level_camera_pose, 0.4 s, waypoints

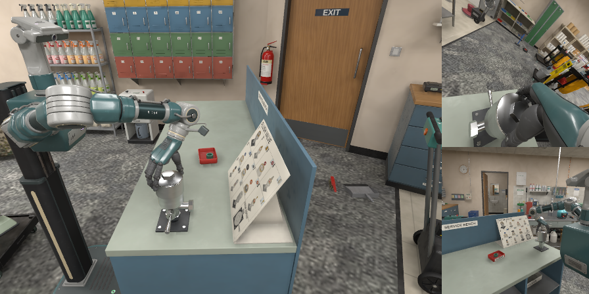R -174 467 668, 0 100 -1, -67 -1 -74, 94, tips 10 -8 124, 19 102 125, 2 99 125, -13 93 122, -28 94 107. Base. Camera 648, 0 46 89, 100 1 0
R457617417500600499433499426094t500500500i500500500m500500500r500500500l500500500 B500500500

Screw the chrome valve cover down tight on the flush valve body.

R457611417500600499432499427096t506491497i501509497m501512497r500518497l501513493
